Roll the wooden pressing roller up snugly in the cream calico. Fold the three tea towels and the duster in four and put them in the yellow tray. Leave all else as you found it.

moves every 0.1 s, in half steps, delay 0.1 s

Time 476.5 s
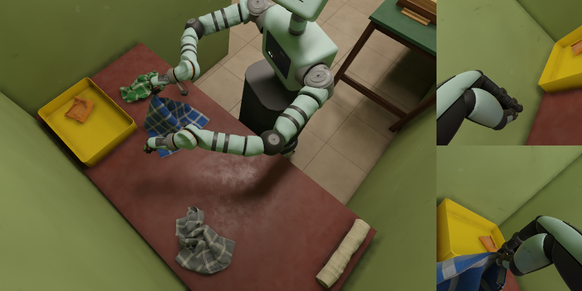C566 R433732415454589498411454495000t515531604i518540605m504535603e478717493 L437733348455589498589545505000t510463601i519463604m502458606e552706344

R502500500500504502500 L490500502
Re499492494
hold
hold
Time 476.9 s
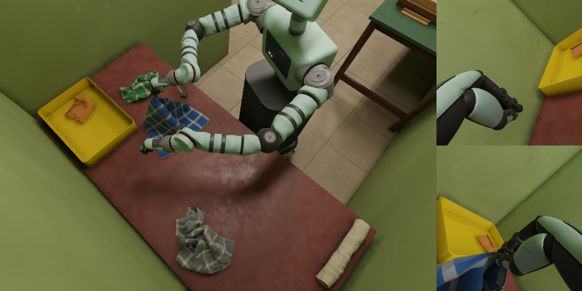C566 R433733415453588499412453497000t515531604i518540605m504535603e478717491 L434733347454589499589546503000t510463601i519462604m502458606e549706347

L503496504
Lm501501499
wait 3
L516496499500504498500
L530494495501508496500t500505501i501493502m500498500
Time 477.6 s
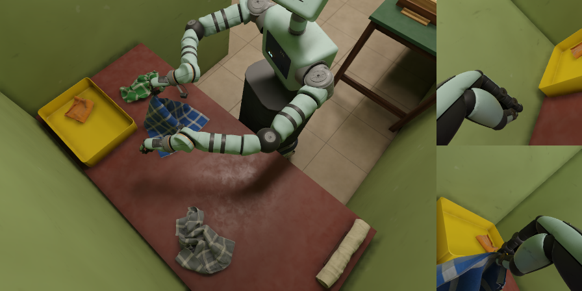C566 R433733415453588499412453497000t515531604i518540605m504535603e478717491 L434733347454589499589546503000t510463601i519462604m503458605e549706347

L547490490503512495500t500516502i503483504m500487501
L560488485505516493500t500526502i503471504m500479501
L572490481504520489500t501524501i501474502m500481500
L580490480504524487500i500481499m501485499
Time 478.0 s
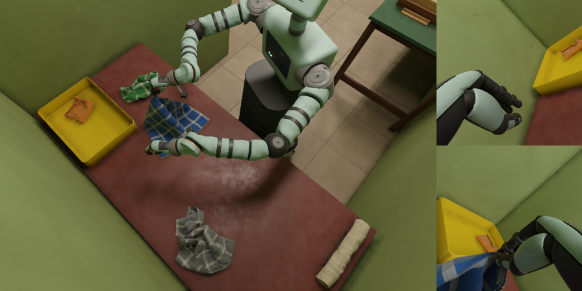C566 R433733415453588499412453497000t515531604i518540605m504535603e478717491 L445732344458591506591542494024t510480604i522445608m502443606e560706338

L582490484505526485500t501507500i499489497m501491499
L581492486507526484500i498494497
L579494486505526485500i498497498m500498500
L579496486505526485500t501500500
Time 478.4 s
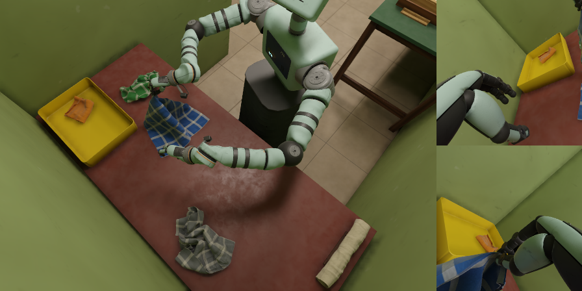C566 R433733415453588499412453497000t515531604i518540605m504535603e478717491 L461731341468594515592534481047t511491603i520432606m503432605e569706333

L575498489505526485500t501499501i499500500e528492487
L574500491505526483500
L572500494505526483500t501499501i499501500
R501498504 L568502494505526483500
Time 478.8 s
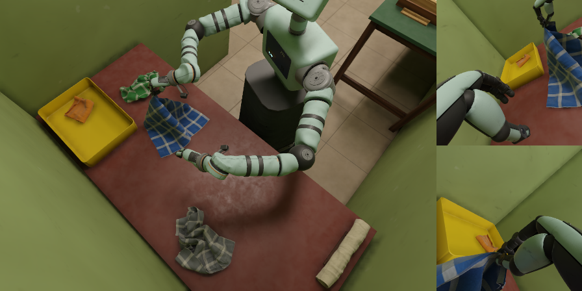C566 R433733415453588499412453497000t515531604i518540605m504535603e478717491 L478731339483596523590525464047t511491604i519431606m503431605e577704330

L560504496505524483500
L552506497503520485500
L539504501502516489500
L527500501503510491500
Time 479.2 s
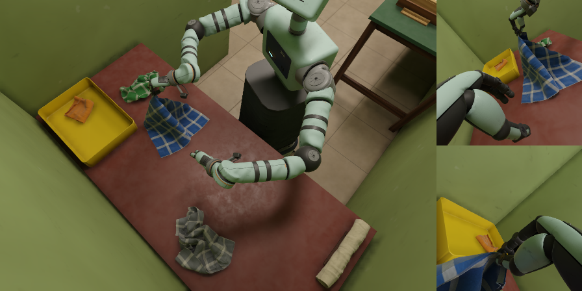C566 R433733415453588499412453497000t515531604i518540605m504535603e478717491 L492733337498596528585517450046t512490605i518432606m503431605e581704328

L514498502
L505498503500502498500
hold
hold
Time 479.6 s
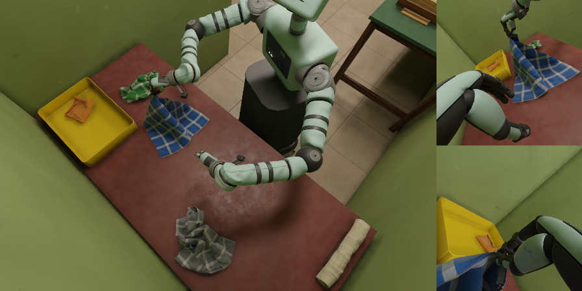C566 R433733415453588499412453497000t515531604i518540605m504535603e478717491 L495733337503596529583514446046t512490605i518432606m503431605e582703328

hold
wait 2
L503498506
hold
hold
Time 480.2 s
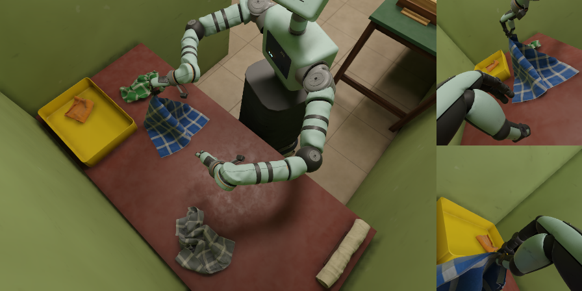C566 R433733415453588499412453497000t515531604i518540605m504535603e478717491 L495733337503596529583514446046t512490605i518432606m503431605e582704328

hold
L500498502
R502494502 L500504502e490516502
Re495510495 L501510504e490528500
Re493516495 L501516504e492536499
R501494504e491520493 L500522502e491540497
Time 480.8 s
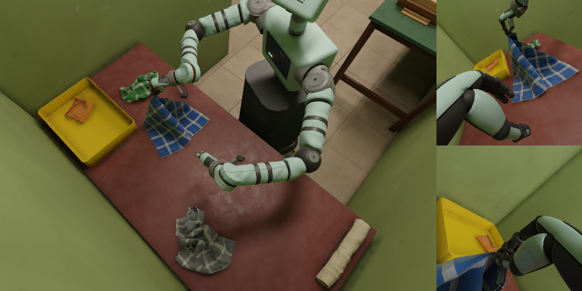C566 R433733415453588499412453497000t515531604i518540605m504535603e478718491 L495735337503596529583514445046t512490605i518432606m503431605e582707328

Re488524492 L500526502500500498500e491544495
Re486528490 L501530504e491548493
Re484530489 L501532504e493552493
Re483534487 L502534502e494554491
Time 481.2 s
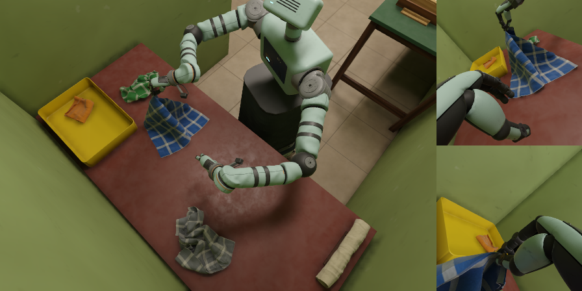C566 R433733415453588499412453497000t515531604i518540605m504535603e474725489 L495743337504596529583513446046t512490605i518432606m503431605e581719326

Re483536485 L502536502e494554491
Re485538482 L501536504e494552491
Re484536480 L501536504e494552491
Re484538478 L503534504e494552491
